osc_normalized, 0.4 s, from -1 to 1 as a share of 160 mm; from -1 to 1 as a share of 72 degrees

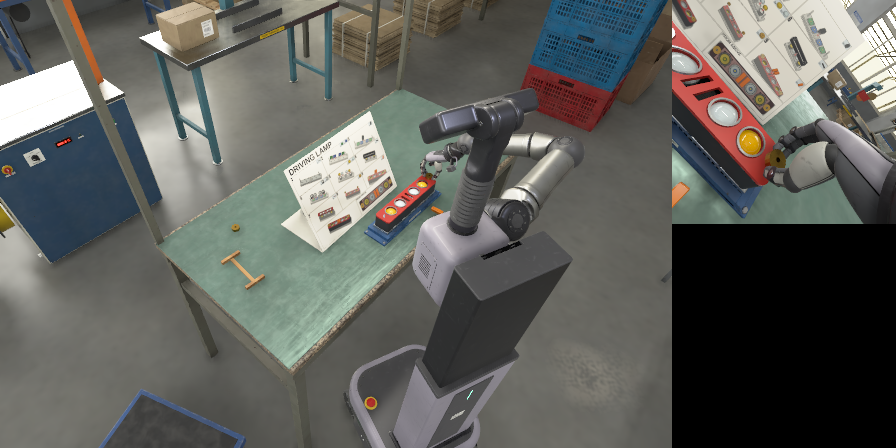R 488 -260 897, -1 3 -100, 90 43 1, 20, tips 13 23 104, 20 55 105, 5 55 105, -9 36 46. Base. Camera -434 549 1915, 61 -30 -74, -42 -91 1

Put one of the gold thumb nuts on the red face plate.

[-0.001, -0.006, 0.001, 0.002, -0.002, -0.007, 0.34, -0.008, -0.094, 0.019, 0.009, 0.070, 0.012, 0.000, 0.058, 0.013, 0.000, 0.000, 0.000, 0.000, 0.000, 0.000]
